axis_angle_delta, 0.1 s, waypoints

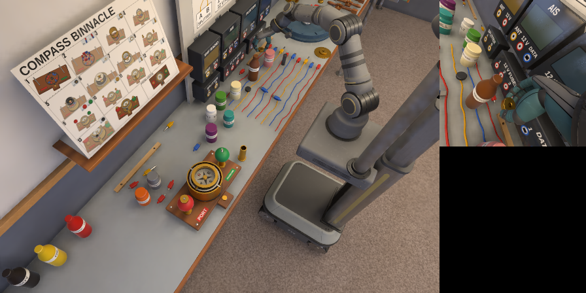R 558 -168 142, 0 5 -100, 85 53 3, 23, tips 13 20 104, 20 55 105, 5 56 105. Base. Camera 104 894 1069, 29 -45 -85, -83 -55 1

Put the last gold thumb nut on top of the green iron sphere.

position: -1.1 5.3 4.0; rotation: 0.86 0.02 0.51 14.4; gripper: 0.7; thumb: 0.0 1.5 -0.4; index: -0.1 -0.7 -0.1; middle: 0.0 -0.8 -0.3
base: 0.0 -0.1 0.0
